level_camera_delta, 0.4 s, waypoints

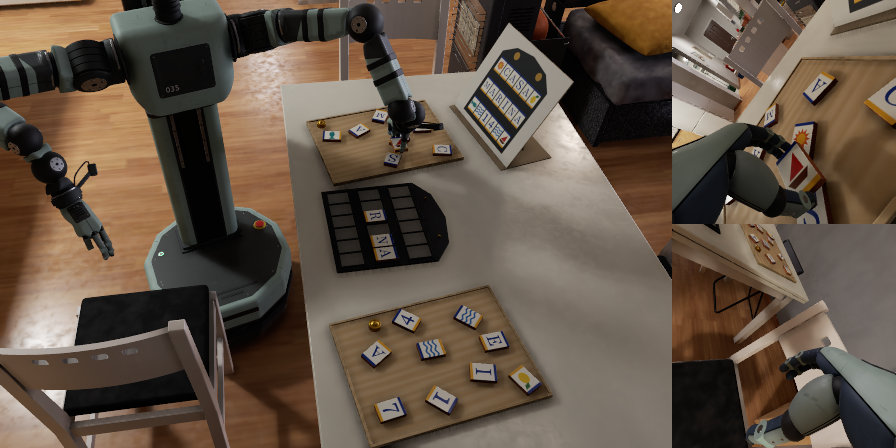R -536 1039 912, 0 100 0, 68 0 -73, 66, tips 13 0 105, 20 79 105, 5 79 105, -8 34 56. L 186 1116 1376, -3 100 2, 20 3 -98, 51, tips 13 -8 105, 20 -72 106, 5 -72 105, -8 -35 47. Base. Camera 1170, 0 73 69, 100 0 0

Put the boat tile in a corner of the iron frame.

R500500500500500500501t500500500i500501500m500500500r500500500 L462499393502549502485t501486499i500507500m500507499r500499499 B500500500
